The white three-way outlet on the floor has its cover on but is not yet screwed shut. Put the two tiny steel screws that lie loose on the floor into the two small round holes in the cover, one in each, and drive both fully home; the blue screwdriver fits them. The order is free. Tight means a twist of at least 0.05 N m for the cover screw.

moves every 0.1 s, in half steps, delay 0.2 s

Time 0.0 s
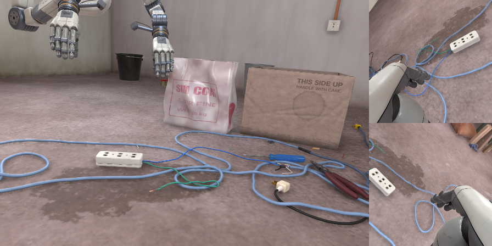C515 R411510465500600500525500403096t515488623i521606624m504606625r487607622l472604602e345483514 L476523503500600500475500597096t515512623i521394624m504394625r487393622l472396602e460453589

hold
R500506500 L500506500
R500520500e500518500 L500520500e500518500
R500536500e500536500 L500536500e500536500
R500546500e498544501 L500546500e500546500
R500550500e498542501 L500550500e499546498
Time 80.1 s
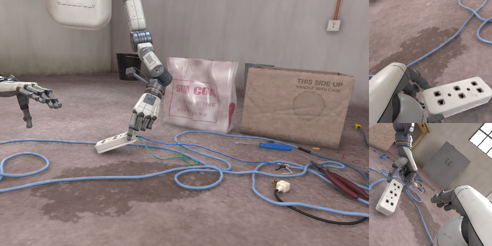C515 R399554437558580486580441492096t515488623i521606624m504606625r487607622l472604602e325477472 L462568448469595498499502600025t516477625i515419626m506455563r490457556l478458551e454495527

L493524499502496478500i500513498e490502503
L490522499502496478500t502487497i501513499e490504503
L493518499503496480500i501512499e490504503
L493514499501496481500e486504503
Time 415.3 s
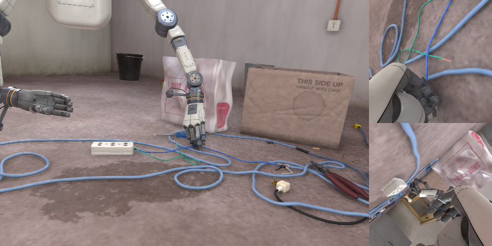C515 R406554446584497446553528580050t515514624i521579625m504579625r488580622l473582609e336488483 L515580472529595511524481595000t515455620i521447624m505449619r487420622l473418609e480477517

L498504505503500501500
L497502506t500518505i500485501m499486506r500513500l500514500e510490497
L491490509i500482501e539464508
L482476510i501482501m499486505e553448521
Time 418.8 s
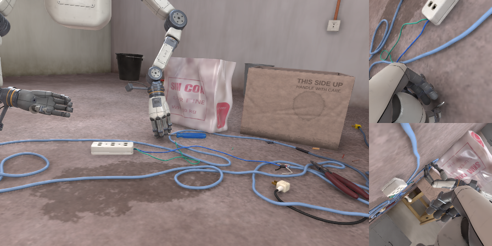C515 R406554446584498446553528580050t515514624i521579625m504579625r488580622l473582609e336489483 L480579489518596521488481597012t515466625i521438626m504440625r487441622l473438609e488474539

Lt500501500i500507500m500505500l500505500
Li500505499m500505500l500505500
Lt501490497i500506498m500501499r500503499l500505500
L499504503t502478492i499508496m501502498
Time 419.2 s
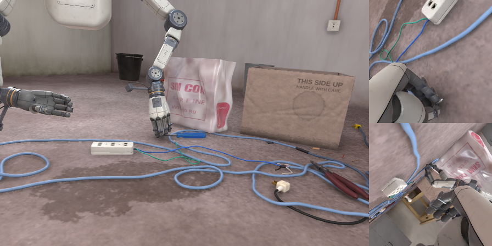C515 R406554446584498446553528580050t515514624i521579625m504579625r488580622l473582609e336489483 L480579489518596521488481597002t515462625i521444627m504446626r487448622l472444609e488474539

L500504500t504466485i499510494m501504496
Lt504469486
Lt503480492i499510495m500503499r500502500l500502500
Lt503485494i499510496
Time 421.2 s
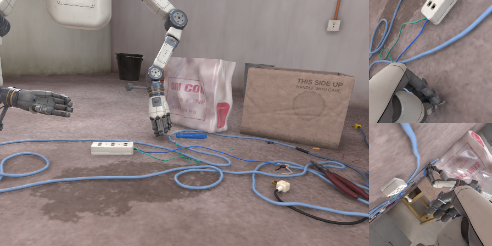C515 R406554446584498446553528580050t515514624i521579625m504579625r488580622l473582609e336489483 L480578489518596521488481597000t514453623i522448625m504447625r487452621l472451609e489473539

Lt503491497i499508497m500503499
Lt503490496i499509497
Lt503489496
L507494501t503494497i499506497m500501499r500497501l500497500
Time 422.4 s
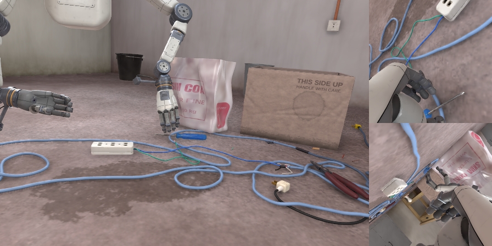C515 R406554446584498446553528580050t515514624i521579625m504579625r488580622l473582609e336489483 L488572490518596520490482598038t515480624i521427625m504426625r487426621l472426610e493467541

L533500502496504500500
L533500502496504500500
L531502503496504502500
L530502501496504502500
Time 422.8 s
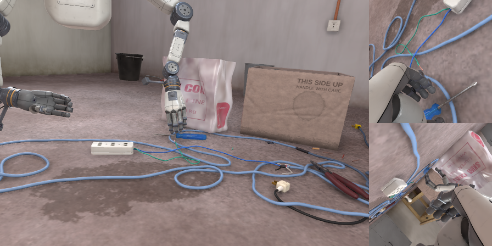C515 R406554446584498446553528580050t515514624i521579625m504579625r488580622l473582609e336489483 L495573490517597517493484599040t515481624i521426625m504426625r487425621l473423609e494465543

L530502501
L523500501498502501500
L512500500
hold
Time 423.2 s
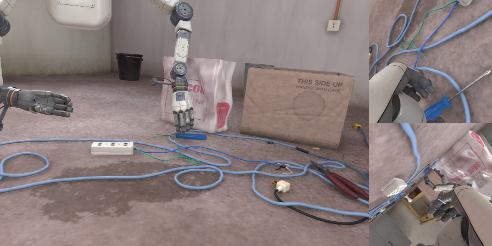C515 R406554446584498446553528580050t515514624i521579625m504579625r488580622l473582609e336489483 L502573491517598514496487599040t515481624i521426625m504426625r487425621l473423609e494465543

hold
hold
hold
L499510498501500497500t500497500i500501500r500502500l500502500
L499520498502500495500t501493499i500503499m500502499
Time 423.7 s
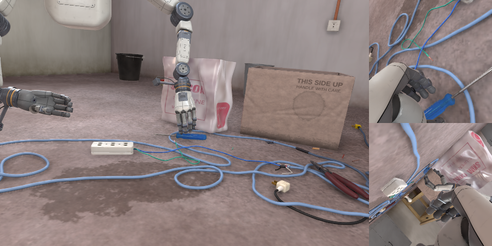C515 R406554446584498446553528580050t515514624i521579625m504579625r488580622l473582609e336489483 L503573491516598513496487599040t515481624i521426625m504426625r487425621l473423609e494465543

L499522498502502495500t500499500i500501500m501500500
L500518500i500501500m500502500
L499520498503500496500t500502500
L499518498502500495500m500501500
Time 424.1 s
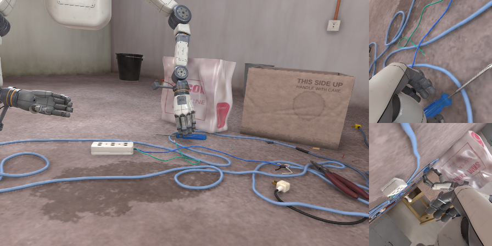C515 R406554446584498446553528580050t515514624i521579625m504579625r488580622l473582609e336489483 L503577491519597514497486599035t515477624i521427625m504427625r487427621l473425609e492468542

L500510500
hold
hold
Lt500496500i500503500m500505500r500505500l500505500
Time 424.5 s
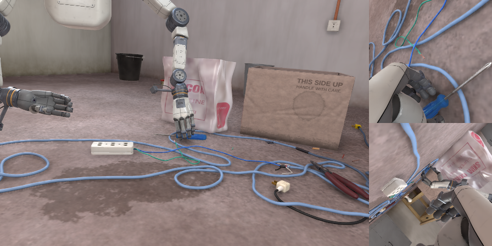C515 R406554446584498445553528580050t515514624i521579625m504579625r488580622l473582609e336489483 L503579490522597514497486599035t515478624i521429625m504428625r487427621l473425609e490471542

L501506502
Lr500505500l500505500
Lt500497500i500503500m500505500r500505500l500505500
Lt500497500i500503500r500505500l500505500
Lt500497500m500505500r500505500l500505500
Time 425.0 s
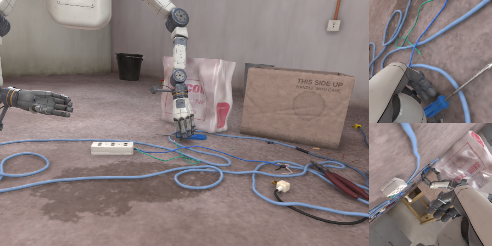C515 R406554446584498446553528580050t515514624i521579625m504579625r488580622l473582609e336489483 L503579490522597514497487599028t515475624i521431625m504432625r487432621l473430609e490472541

Lt500496500i500503500m500505500r500505500l500505500
Li500504500m500505500r500505500l500505500
Lt500501500m500502500r500505500l500505500
Lt500498500i500501500r500501500l500501500
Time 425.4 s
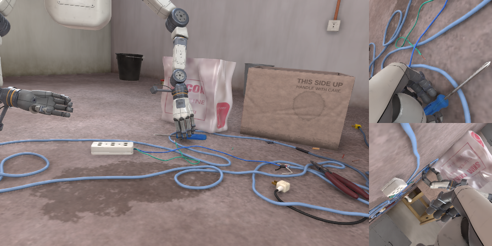C515 R406554446584497446553528580050t515514624i521579625m504579625r488580622l473582609e336489483 L503579490522597514497487599022t515472624i521432625m504438625r487438621l472436609e490472541

Lt500492498i500501499m500502499
hold
Li500503499m500503499
Li500502500m500504499l500501500
L500506504
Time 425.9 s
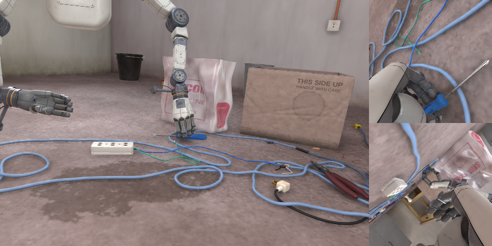C515 R406554446584498446553528580050t515514624i521579625m504579625r488580622l473582609e336489483 L503579490522597514497486599019t515470624i521434625m504438625r487441621l472439609e490472541

Li500501500
hold
L500508504
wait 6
L500504504t501494499
L499502503
hold
L499502503
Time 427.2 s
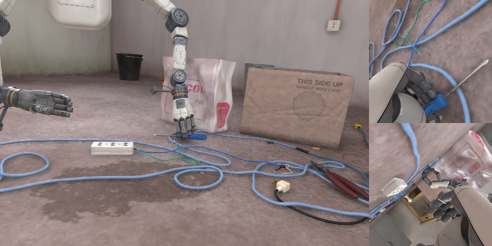C515 R406554446584497446553528580050t515514624i521579625m504579625r488580622l473582609e336489483 L503579490522597514497486599018t515470624i521436624m504438625r487441621l472440609e489472541

hold
L499500503
hold
hold
L500498500
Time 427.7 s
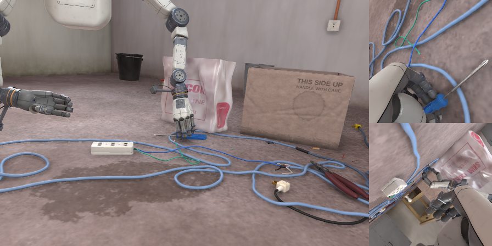C515 R406554446584498446553528580050t515514624i521579625m504579625r488580622l473582609e335489483 L503579490522596515497486599018t515470624i521435624m504438626r487441621l472440609e490471541

L500494500
L500492500
L500490500
Lt499495499i500502500m500505498r500501500
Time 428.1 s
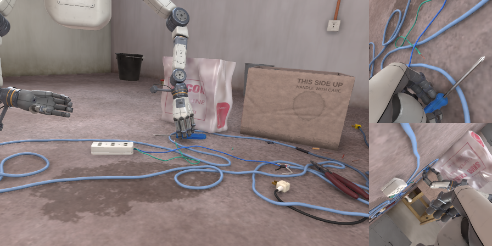C515 R406554446584498446553528580050t515514624i521579625m504579625r488580622l473582609e335489483 L503579490522596515497486599018t516469624i521435625m504438626r487441621l472440609e490471541

hold
hold
hold
L507500487500514500500t499494499i500503500r500501500l500501500
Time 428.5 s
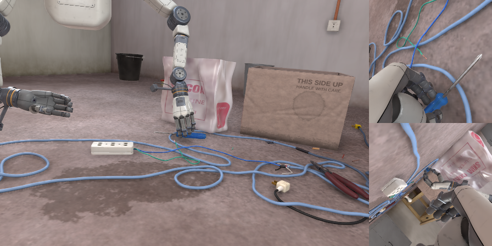C515 R406554446584498446553528580050t515514624i521579625m504579625r488580622l473582609e335489483 L503577490522596515497486599017t516469624i521435625m504440625r487442621l472440609e491470542

L512500475502528499500
L514500472502534499500
L515500473503534501500t499493498i500504499m501504499r500501500l500501500
L515500473503534501500
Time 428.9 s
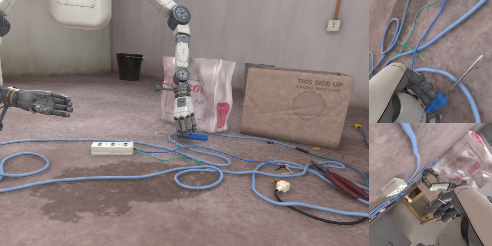C515 R406554446584498446553528580050t515514624i521579625m504579625r488580622l473582609e335489483 L505578487524596512510485598017t516469624i521435625m504440625r487443621l472441609e491470539

L514498472502534499500
L515500473502532499500
L515500473502530499500
L513504479502522499500
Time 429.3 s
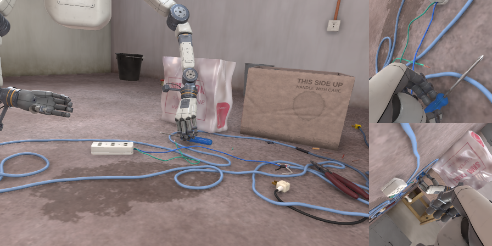C515 R406554446584498446553528580050t515514624i521579625m504579625r488580622l473582609e336489483 L508577481527596507535483592016t516469624i521436625m504440626r487443621l472441609e491470530

L512508484502512499500
L510510490500504500500
L509510491
hold
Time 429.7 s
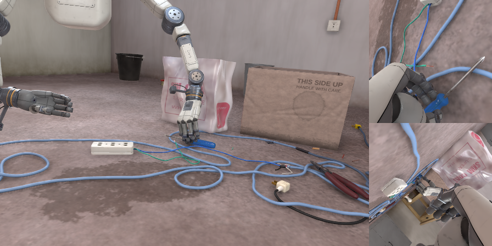C515 R406554446584498446553528580050t515514624i521579625m504579625r488580622l473582609e336489483 L511578476528596505547482586016t516469624i521436625m504440626r487443621l472441609e486473523

hold
hold
Lt499495499i500501500m500501500
Lt500499500i500499500m500500501
Lt500502500i500498500m500498500r500498500l500498500
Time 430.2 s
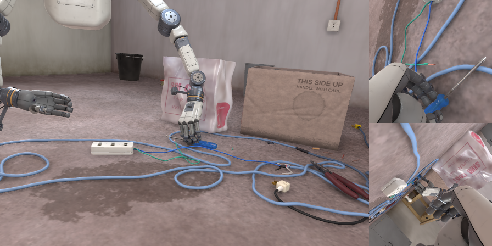C515 R406554446584498445553528580050t515514624i521579625m504579625r488580622l473582609e336489483 L512579475528596504547482586016t516471624i521437625m504442625r487443621l472441609e483476520

Lt500504500i500495500m500495500r500495500l500495500
Lt499508499i500491500m500489500r500489500l500486500
Lt499508499i500489500m500485500l500487500
Lt499504500i500488501m500490501r500489500l500490500
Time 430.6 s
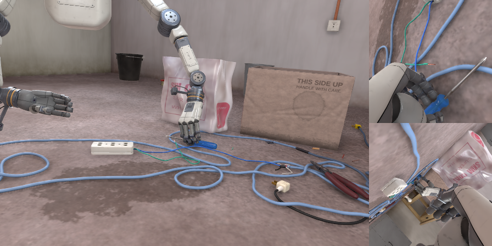C515 R406554446584498446553528580050t515514624i521579625m504579625r488580622l473582609e336489483 L512579475528596504547482586020t516473625i521436625m504440624r487441621l472439609e482476520

Li500488501
Li500488502m500500501
Lt500499500i501488502
Li501488502
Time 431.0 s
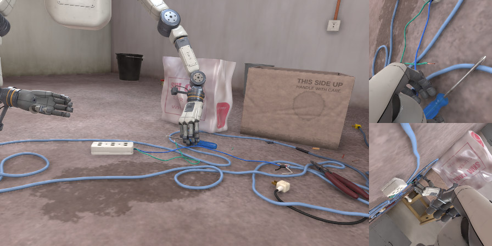C515 R406554446584498446553528580050t515514624i521579625m504579625r488580622l473582609e336489483 L512579476528596504547482586036t515480624i521431624m504427625r487429621l472426609e482476520

Li501488502
Li500487502
L495502498
L496498497i500486502
L496488497
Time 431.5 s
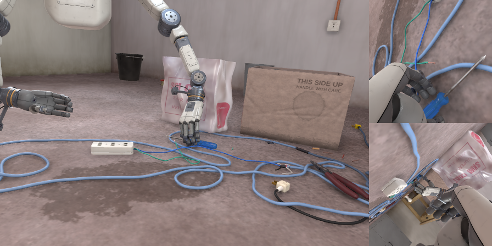C515 R406554446584498445553528580050t515514624i521579625m504579625r488580622l473582609e336489483 L513579476528596504547482586036t515479624i521429625m504428626r487427621l472426609e483476521

L493474499
L487458505i500505500
L474448510i500511499
L459440516i500511499
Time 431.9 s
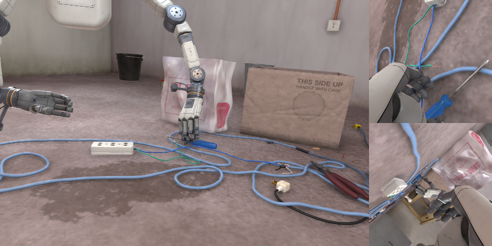C515 R406554446584498446553528580050t515514624i521579625m504579625r488580622l473582609e336489483 L511575476528596504547482586042t515479624i521416627m504428626r487427621l472426609e488472523

L457448517i500506499
L473472513501500502500
hold
L498500501
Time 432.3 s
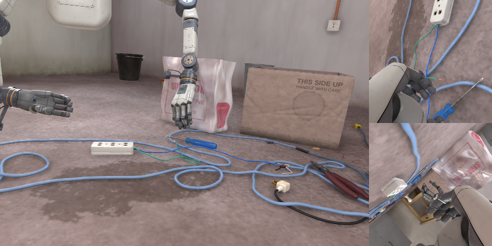C515 R406554446584498446553528580050t515514624i521579625m504579625r488580622l473582609e336489483 L504564478528596504547482587037t515479624i521427626m504428626r487427621l472426609e498456530

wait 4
Lt509495501i500492500m500497500
Lt536478495i502472498m500484503r500490502l500497500
Lt551457480i504448486m499450498r499472501l496487498
Lt542441463i505442475m500434485r496443488l491469491
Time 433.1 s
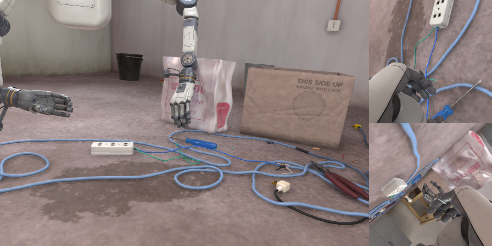C515 R406554446584498446553528580050t515514624i521579625m504579625r488580622l473582609e336489483 L503563479528596505547482586037t517478625i521426626m504427626r487427621l472426609e499455530

Lt507437455i504458475m500445479r496443478l490463484
Lt489455466i502481484m501472483r497459476l492468480
Lt486477482i501493492m500489491l497483486
Lm500492492r499493493l498491491
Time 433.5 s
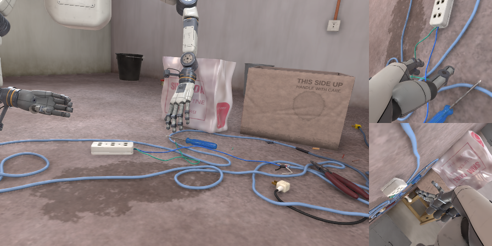C515 R406554446584498446553528580050t515514624i521579625m504579625r488580622l473582609e336489483 L503563479528596505547482586042t571419592i526363604m504362616r484374614l464397602e498455530

Lt497499501
L496502502500488504500t498500501
L492504502499474510500l500499499
L490504503498468513500
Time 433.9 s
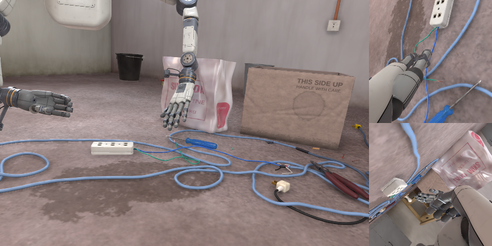C515 R406554446584498446553528580050t515514624i521579625m504579625r488580622l473582609e336489483 L503563479528596505547482586029t557397574i527357597m504348604r482355598l460378586e498455530

L489506506501466513500t500500499
L489506506501466513500
L489504504499466514500
L489504504498466513500
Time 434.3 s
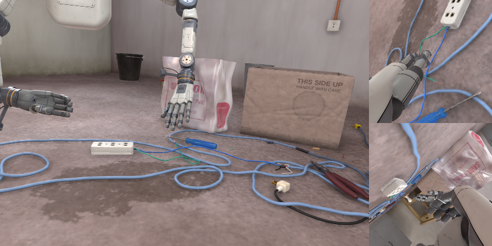C515 R406554446584498446553528580050t515514624i521579625m504579625r488580622l473582609e336489483 L501564480518598509528486595030t555396575i527356597m504347602r482355598l460377585e498456531

L489506504500466512500
L489506506501466513500t500499500
L489504504499466514500
L489504506499466514500
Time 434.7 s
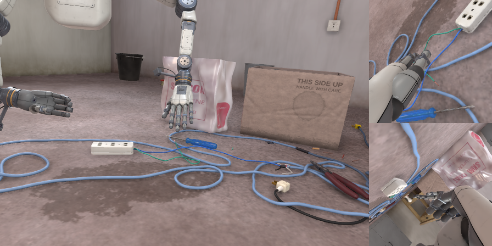C515 R406554446584498446553528580050t515514624i521579625m504579625r488580622l473582609e336489483 L498566481505599511504488599030t555396574i527356597m504347602r482355598l460377585e498457533

L489506506499466514500
L489506506498466513500t501501500
L489506506498466513500e498506508
L489506506501466513500t500500501e497506504
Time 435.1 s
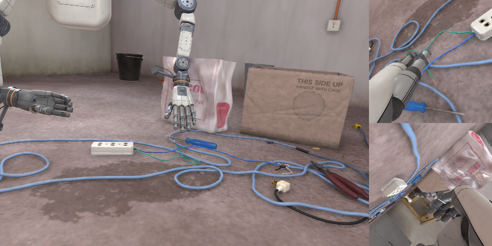C515 R406554446584498446553528580050t515514624i521579625m504579625r488580622l473582609e336489483 L495567482492599510480488597029t555396574i527356597m504347602r482355598l460377585e497459536

L489504504501466513500e496508509
L488506507499466514500e494510515
L489506506498466513500
L488506507499466514500
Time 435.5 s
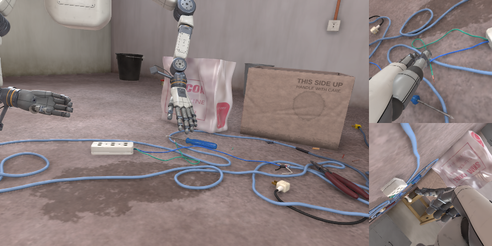C515 R406554446584498445553528580050t515514624i521579625m504579625r488580622l473582609e336489483 L492568483480598506457485589030t556396575i527356597m504347602r482355598l460377585e496461539

L488506507501466513500
L488506507501466513500
L488506507498466513500
L489506509498466513500
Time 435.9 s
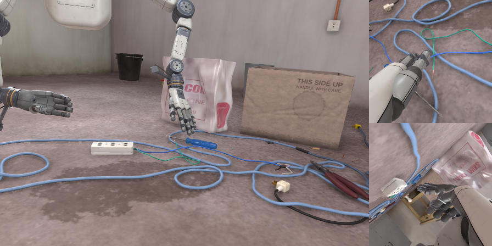C515 R406554446584498445553528580050t515514624i521579625m504579625r488580622l473582609e336489483 L490569484469595498437481575029t555396575i527356597m504347602r482355598l460377585e495463541

L490506508500468512500
L493504504500478509500
hold
hold
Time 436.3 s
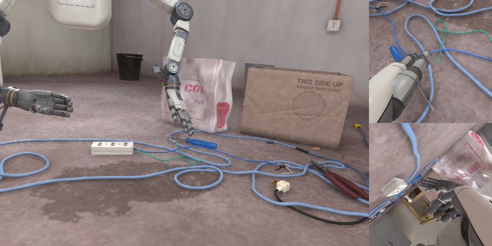C515 R406554446584498446553528580050t515514624i521579625m504579625r488580622l473582609e336489483 L487570485462592488422475557029t555396575i527356597m504347602r482355598l460377585e494465544

L500508500
L500514500
L500518500
L500516500
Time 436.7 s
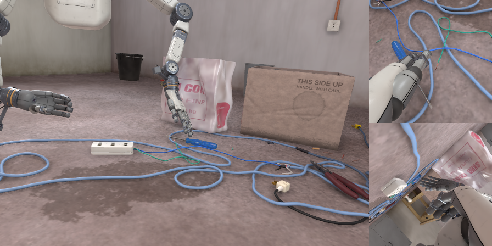C515 R406554446584498446553528580050t515514624i521579625m504579625r488580622l473582609e336489483 L486571485460591487420473554029t555396575i527356597m504347602r482355598l460377585e493466544

L498516501
L502516499
L513512495499498498500r501499499
L524508489499498498500
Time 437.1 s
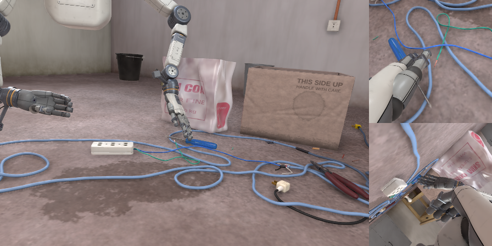C515 R406554446584498446553528580050t515514624i521579625m504579625r488580622l473582609e336489483 L486574485461591487420473554030t555396575i527356597m504347602r482355597l460377585e491469544

L527508487499498498500r501500499
L529506486501498497500r501500500
L529506486501498497500m496501501
L529506486499496498500r501503503
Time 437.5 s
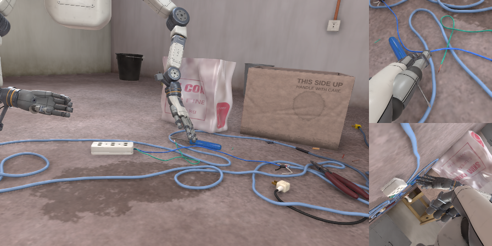C515 R406554446584498445553528580050t515514624i521579625m504579625r488580622l473582609e336489483 L491576483463592486419476554030t555396575i527356597m507346601r482353596l460377585e490471542

L529506486499496498500r502503503
L527506487m495501501r502503503
L517504493502500499500
hold
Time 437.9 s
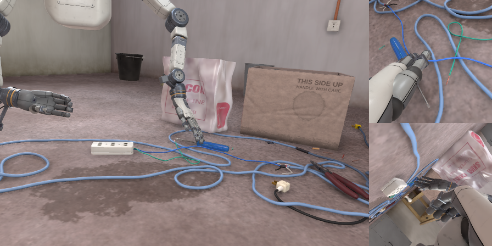C515 R406554446584498446553528580050t515514624i521579625m504579625r488580622l473582609e336489483 L497577480466593484417479552030t555396575i527356597m506347602r482354596l460377585e489472539

Lm494500501r502503503
hold
L501504502
L511504496501498502500m494500500r503503504
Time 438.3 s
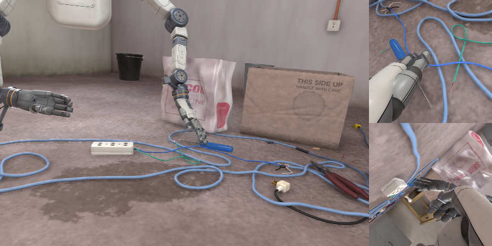C515 R406554446584498446553528580050t515514624i521579625m504579625r488580622l473582609e336489483 L499577479468593484417480552030t555396575i527356597m506347602r482355597l460377585e489473538

L524506489m493500500
L529506486500498500500
L526508486500496500500m493500499r503502503
L526508486500496500500m493500499
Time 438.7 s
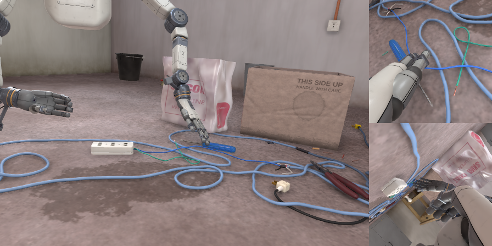C515 R406554446584498446553528580050t515514624i521579625m504579625r488580622l473582609e336489483 L502577477469594484416481551030t555396575i527356597m506347602r481355597l460377585e489473536

L529508486502496499500m492500499r504502503
L527508487m492499498r504502502
L525508488501498502500r504501501
L525508488500498500500m492499497
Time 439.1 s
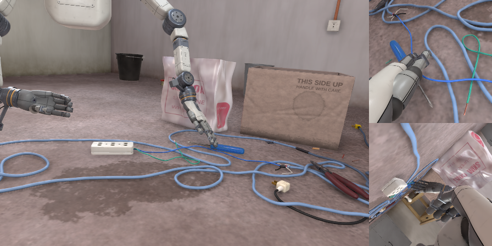C515 R406554446584498445553528580050t515514624i521579625m504579625r488580622l473582609e336489483 L509578474472594482414484549029t555396575i527356597m506347603r481355598l460377585e487474531

L521508488501498502500m492499497r505502502
L511506491502498504500m491499496
Lm491499496
L493504504500500504500m491498495
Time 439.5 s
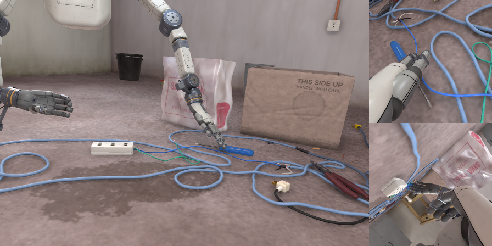C515 R406554446584497445553528580050t515514624i521579625m504579625r488580622l473582609e336489483 L516579470475595482413486548030t555396575i527356597m506347603r481355597l460377585e483476523

Lm491498494
Lm491497493r506503503
L491502505m491497492
L490496508m491496492
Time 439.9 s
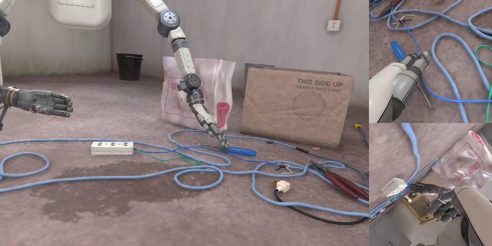C515 R406554446584498445553528580050t515514624i521579625m504579625r488580622l473582609e336489483 L517579470476595481413487547030t555396575i527356597m505346601r481354596l460377585e482477521

L482476510501502506500m491499497
L474466514503504505500r507504505
L459476520502508504500m495502503
L448492526500512504500m505502506r497498499e518484540
